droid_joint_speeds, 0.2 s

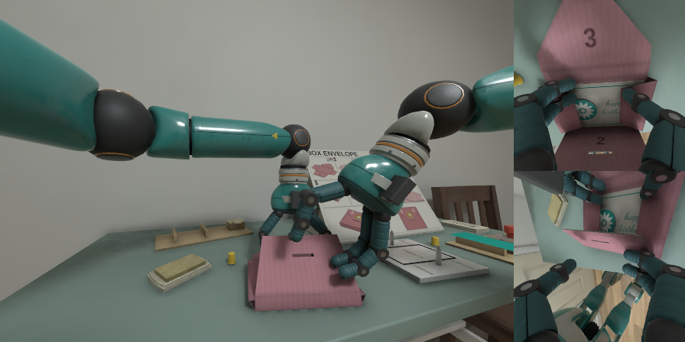R joints 97 68 -70 117 -76 52 -40, 449 -35 81, -1 60 -80, 27 -77 -58, 66, tips 0 -42 142, 12 42 143, -12 41 143. L joints 105 29 -69 69 -94 94 -24, 549 -2 19, -10 0 -100, 8 -100 -1, 65, tips 0 41 141, 12 -41 142, -12 -40 142. Torso joints 393. Base. Head 9 0. Camera 185 14 191, 99 15 0, 15 -99 0

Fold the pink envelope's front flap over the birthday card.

[-0.01, -0.18, -0.09, -0.18, -0.18, 0.02, 0.01, 0.48, 0.000, 0.000, 0.000, 0.000, 0.000, 0.000, 0.000, 0.000, 0.000, 0.00, 0.00, 0.00, -0.01, 0.00, 0.00, 0.00, 0.48, 0.000, 0.007, -0.005, 0.000, 0.000, 0.000, 0.000, 0.000, 0.000, 0.000, 0.000, 0.000, 0.00, 0.00, 0.00]
